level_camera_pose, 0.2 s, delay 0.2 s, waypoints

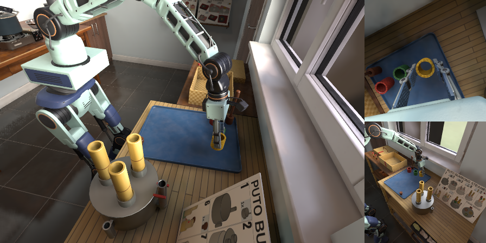R 168 487 471, 20 98 -7, -35 1 -94, 49. Base. Camera 586, 4 66 75, 100 -6 0
R542622368520598493465501406049 B500500500

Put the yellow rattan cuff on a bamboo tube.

R536612362519598493464500407040
